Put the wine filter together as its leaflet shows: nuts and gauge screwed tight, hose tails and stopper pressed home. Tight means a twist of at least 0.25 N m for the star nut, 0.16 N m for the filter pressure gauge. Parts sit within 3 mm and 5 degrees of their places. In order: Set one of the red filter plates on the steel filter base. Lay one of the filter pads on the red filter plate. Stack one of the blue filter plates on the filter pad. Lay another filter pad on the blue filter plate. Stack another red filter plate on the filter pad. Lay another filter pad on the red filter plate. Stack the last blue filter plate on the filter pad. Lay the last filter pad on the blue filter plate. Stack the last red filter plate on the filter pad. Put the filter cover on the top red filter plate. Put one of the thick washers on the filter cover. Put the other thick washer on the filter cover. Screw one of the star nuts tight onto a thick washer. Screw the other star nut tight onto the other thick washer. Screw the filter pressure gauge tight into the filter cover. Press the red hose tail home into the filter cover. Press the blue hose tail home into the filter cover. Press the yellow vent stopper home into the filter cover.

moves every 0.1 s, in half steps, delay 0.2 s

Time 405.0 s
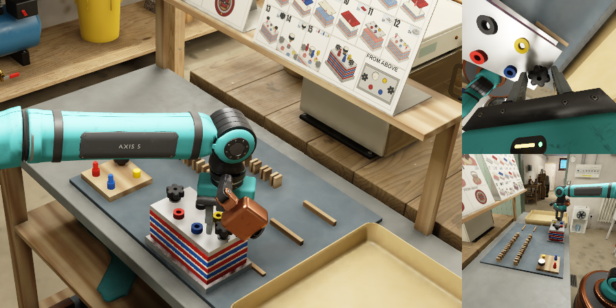C534 R507752553499600500597501523048

R498498500502362500500
R498498498502362500500
R498498498502362498500
R498498500502362498500
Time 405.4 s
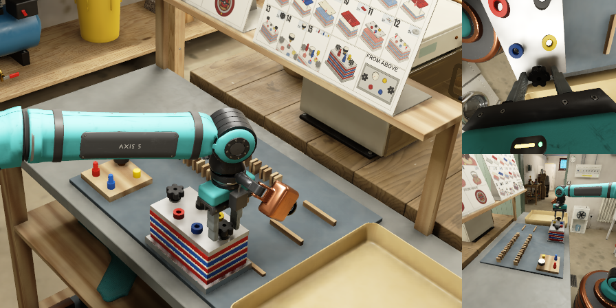C534 R507752553499600500551501586048

R498498500502362500500
R498496500500362500500
R498498500500362500500
R498496500500362500500
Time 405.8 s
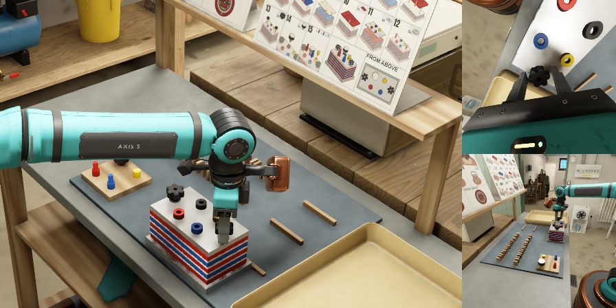C534 R508752553500600500472500596048

R496498499500362500500
R498498498502362500500
R498498498502362500500
R498496500500360502500
